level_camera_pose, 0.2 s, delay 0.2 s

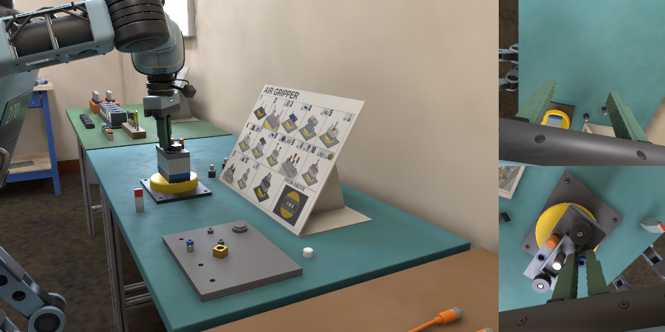R -217 244 1073, 1 100 0, -25 1 -97, 12. L -304 77 1415, 0 100 0, 90 0 43, 68. Base. Camera 381, 0 28 96, 100 1 0
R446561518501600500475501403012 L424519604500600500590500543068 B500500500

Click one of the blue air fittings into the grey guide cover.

R446561518501600500475501403026
